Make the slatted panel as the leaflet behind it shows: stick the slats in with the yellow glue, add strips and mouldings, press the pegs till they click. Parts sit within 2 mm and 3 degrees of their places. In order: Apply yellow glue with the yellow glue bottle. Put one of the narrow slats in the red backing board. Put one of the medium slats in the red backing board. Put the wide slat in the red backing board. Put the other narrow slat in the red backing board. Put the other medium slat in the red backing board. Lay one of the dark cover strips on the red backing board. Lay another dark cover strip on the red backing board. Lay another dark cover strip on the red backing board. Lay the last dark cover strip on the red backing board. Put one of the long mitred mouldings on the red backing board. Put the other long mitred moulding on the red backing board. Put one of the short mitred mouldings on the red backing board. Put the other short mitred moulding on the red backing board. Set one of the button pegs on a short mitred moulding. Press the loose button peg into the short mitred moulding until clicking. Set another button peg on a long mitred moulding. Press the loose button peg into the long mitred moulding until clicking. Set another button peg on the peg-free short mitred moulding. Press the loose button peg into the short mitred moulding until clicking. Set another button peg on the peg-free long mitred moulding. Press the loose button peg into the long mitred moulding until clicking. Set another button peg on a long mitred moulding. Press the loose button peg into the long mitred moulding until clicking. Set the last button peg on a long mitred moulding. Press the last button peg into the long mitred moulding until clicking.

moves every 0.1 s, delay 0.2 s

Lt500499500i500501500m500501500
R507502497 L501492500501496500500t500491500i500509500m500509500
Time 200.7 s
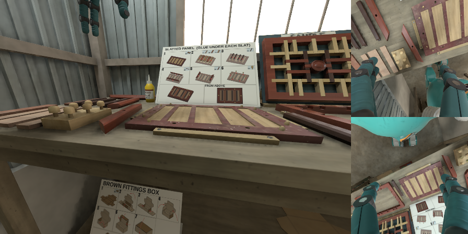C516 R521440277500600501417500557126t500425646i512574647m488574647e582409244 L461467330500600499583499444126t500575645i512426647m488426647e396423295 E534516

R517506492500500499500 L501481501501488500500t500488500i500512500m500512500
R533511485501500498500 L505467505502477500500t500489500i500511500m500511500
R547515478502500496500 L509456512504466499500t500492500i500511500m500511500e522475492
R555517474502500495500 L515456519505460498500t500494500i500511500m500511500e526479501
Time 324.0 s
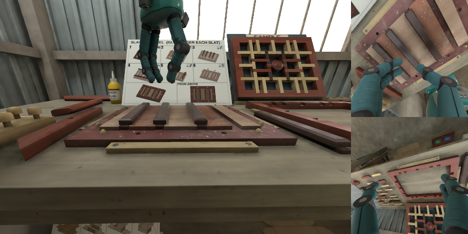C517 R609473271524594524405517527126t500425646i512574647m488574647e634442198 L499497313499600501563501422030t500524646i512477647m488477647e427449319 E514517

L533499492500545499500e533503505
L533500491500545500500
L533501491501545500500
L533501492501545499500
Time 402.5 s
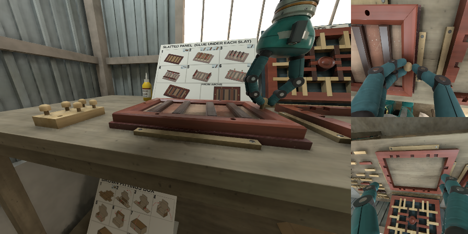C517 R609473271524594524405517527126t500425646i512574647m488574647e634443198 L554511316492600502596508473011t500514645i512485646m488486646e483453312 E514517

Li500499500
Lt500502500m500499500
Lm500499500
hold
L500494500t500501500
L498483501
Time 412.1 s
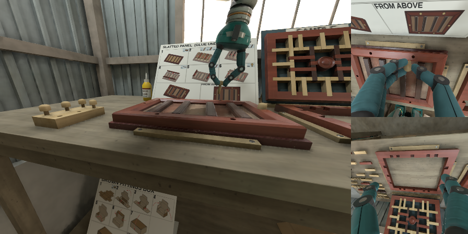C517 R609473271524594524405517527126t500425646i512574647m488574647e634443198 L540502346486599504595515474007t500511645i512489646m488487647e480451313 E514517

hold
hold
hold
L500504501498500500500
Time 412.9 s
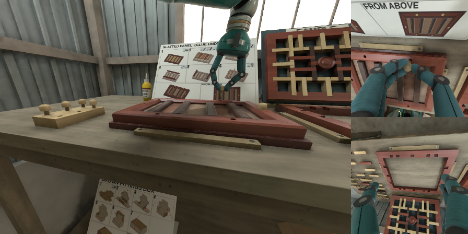C517 R609473271524594524405517527126t500425646i512574647m488574647e634443198 L541506346487599501596513473007t500511645i512489646m488487647e480454314 E514517

L500511500
L500509500
L499507500
hold
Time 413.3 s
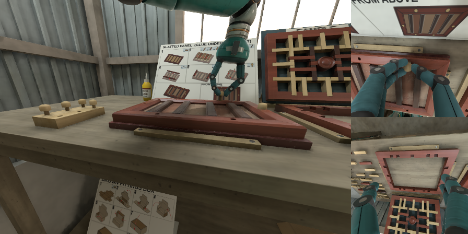C517 R609473271524594524405517527126t500425646i512574647m488574647e634443198 L541510346487599501596513473007t500511645i512489646m488487647e481456314 E514517

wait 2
Lt500493497i500505498m500507498
Lt500499500i500501500m500501500
Lt500501500i500499500m500499500
Lt500502500i500497500m500497500
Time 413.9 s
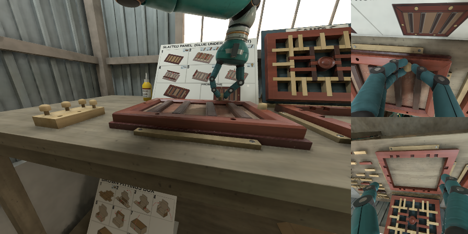C517 R609473271524594524405517527126t500425646i512574647m488574647e634443198 L541511346487599501596513473007t500512645i512488646m488486647e480456314 E514517

Lt500504500i500496500m500496500
Li500496500
Lt500503500i500498500
Li500499500m500500499
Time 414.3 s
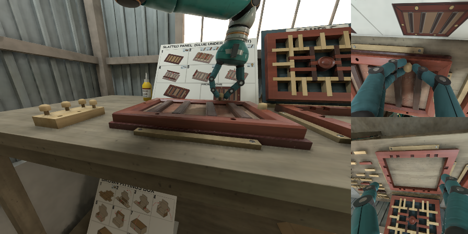C517 R609473271524594524405517527126t500425646i512574647m488574647e634443198 L541511346487599501596513473014t500515646i512485647m488483647e480456314 E514517

hold
Lt500501500m500501500
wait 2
L500494501
L498483501
L493481501
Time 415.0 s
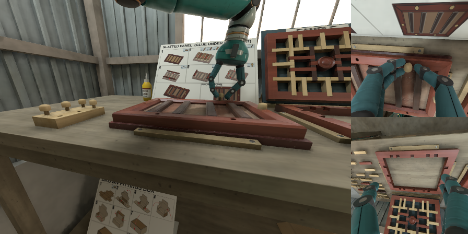C517 R609473271524594524405517527126t500425646i512574647m488574647e634443198 L540511346487599501595513473018t500518646i512483647m488483647e480456314 E514517

L487490503
L487499504
L493503503
L498505501
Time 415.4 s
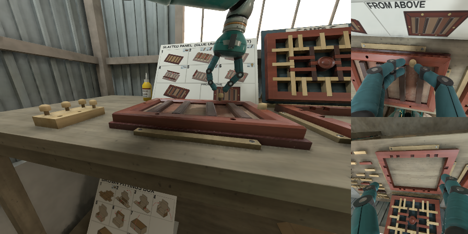C517 R609473271524594524405517527126t500425646i512574647m488574647e634443198 L537505348487599501596513473018t500518646i512483647m488483647e476453316 E514517

L500508499
L500512500t500501500
L499515500
L499517500
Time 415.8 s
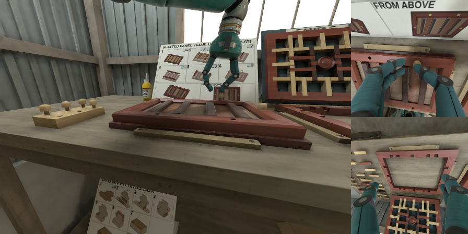C517 R609473271524594524405517527126t500425646i512574647m488574647e634443198 L536507348487599501596513473016t500516645i512483647m488483647e475454316 E514517

L499516501t500506503
L499512500t500507503
Lt500508504
Lt500509504
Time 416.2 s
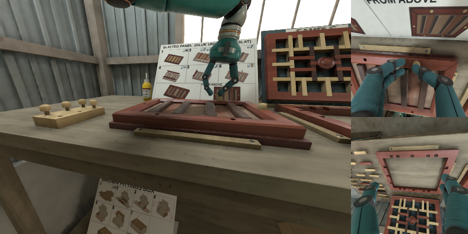C517 R609473271524594524405517527126t500425646i512574647m488574647e634443198 L536510348488599501596512473013t500513643i512483647m488483647e475455317 E514517

Lt500510505
Lt500511505
Lt500512505
hold
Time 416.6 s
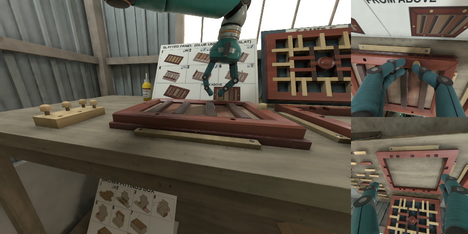C517 R609473271524594524405517527126t500425646i512574647m488574647e634443198 L536509348488599501596512473014t500514644i512483647m488483647e475455317 E514517

L497504500t500516504i500497500m500497500
L494493500t500517504
L482483496t500516503i500497500
L461477492t500506501
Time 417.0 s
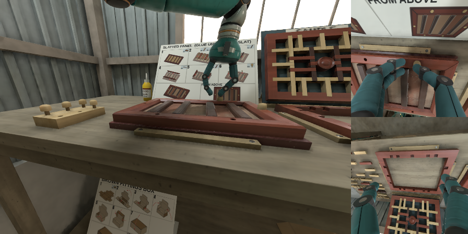C517 R609473271524594524405517527126t500425646i512574647m488574647e634443198 L535509348487599501596512474021t500520646i512482647m488482647e473454317 E514517

L443479489501500500500t500494498
L435486488t500491498
L434491487t500492498
L434495487500500501500e433494495
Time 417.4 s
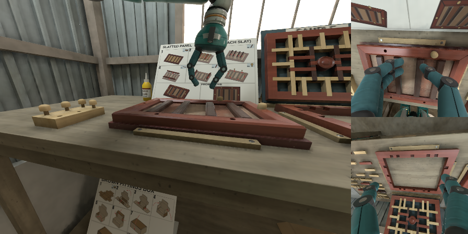C517 R609473271524594524405517527126t500425646i512574647m488574647e634443198 L517500345487599502596513473030t500527647i512480647m488480647e449449321 E514517

L434496487e436493489
L434496487e436495483
L434497487e438497478
L434497487500500501500
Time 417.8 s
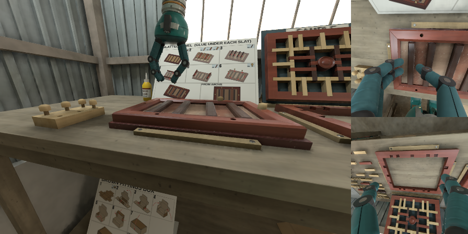C517 R609473271524594524405517527126t500425646i512574647m488574647e634443198 L489498339487599503595513473025t500522646i512480647m488480647e420447317 E514517

L435499488
L438502488
L447505489
L459508492
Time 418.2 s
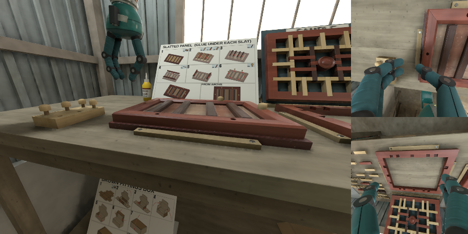C517 R609473271524594524405517527126t500425646i512574647m488574647e634443198 L461497334487599504595514473025t500522646i512480647m488480647e396447303 E514517

L474510495
L488511498
L496509499
L499506500
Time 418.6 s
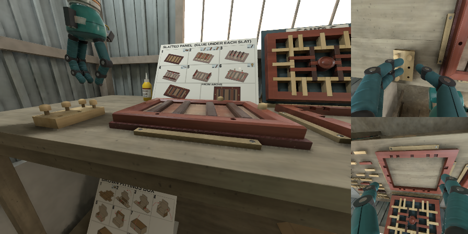C517 R609473271524594524405517527126t500425646i512574647m488574647e634443198 L445500331487599503595514473025t500522646i512480647m488480647e386447295 E514517

hold
hold
hold
hold
